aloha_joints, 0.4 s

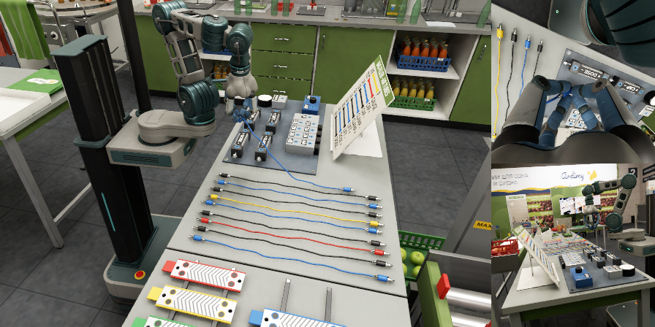R joints -1 38 -31 133 -35 83 -64, 378 -31 1040, -4 12 -99, 46 88 9, 11, tips 0 -20 157, 9 0 153, 0 10 153, -16 0 156. Torso joints 567. Base. Camera 571 -1043 1584, -14 80 -59, 99 17 -1
[-0.019, 0.657, -0.541, 2.322, -0.614, 1.441, -1.123, 0.07, 0.000, -0.020, 0.157, 0.009, 0.000, 0.153, 0.000, 0.010, 0.153, -0.016, 0.000, 0.156, 0.567, 0.000, 0.000, 0.000]

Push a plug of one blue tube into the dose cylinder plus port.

[-0.225, 0.255, -0.611, 2.339, 0.331, 1.406, -1.251, 0.00, 0.000, -0.007, 0.151, -0.001, 0.000, 0.147, 0.000, -0.001, 0.147, 0.001, 0.000, 0.146, 0.566, 0.000, 0.000, 0.000]
